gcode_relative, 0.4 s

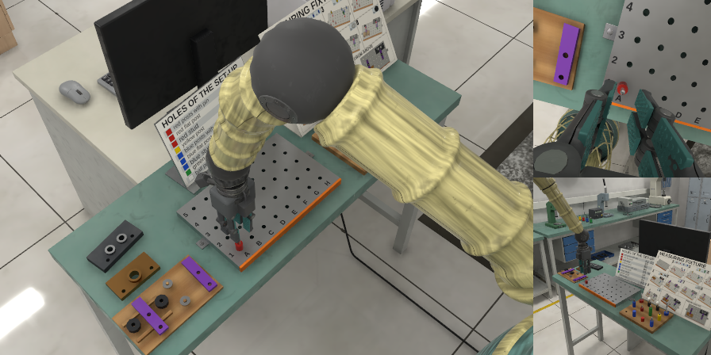R 713 -222 115, 0 0 -100, -16 -99 0, 26. Camera 223 309 1212, 37 -49 -79, -82 -57 -3

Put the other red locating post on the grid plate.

G91 G1 X-2.9 Y-8.0 Z0.2 A0.0 B0.0 C-0.6 S26.3
